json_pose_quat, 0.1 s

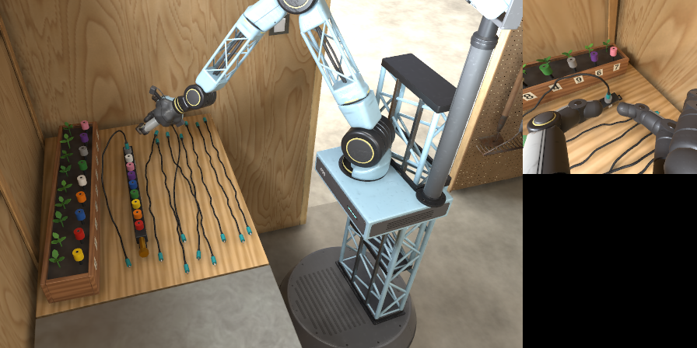R 696 -456 1063, 66 -48 -57, -59 -81 0, 21, tips 0 -23 158, 30 124 157, 0 21 160, -30 125 157. Base. Camera 822 1014 2073, -28 -70 -66, -93 36 2
{"arm": {"position": [0.696, -0.456, 1.063], "rotation": [0.144, 0.842, -0.274, 0.442], "gripper": 0.021, "thumb": [0.000, -0.023, 0.158], "index": [0.030, 0.124, 0.157], "middle": [0.000, 0.021, 0.160], "ring": [-0.030, 0.125, 0.157]}, "base": [0.000, 0.000, 0.000]}

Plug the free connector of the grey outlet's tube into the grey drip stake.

{"arm": {"position": [0.704, -0.428, 1.061], "rotation": [0.081, 0.861, -0.311, 0.394], "index": [0.030, 0.124, 0.158]}}
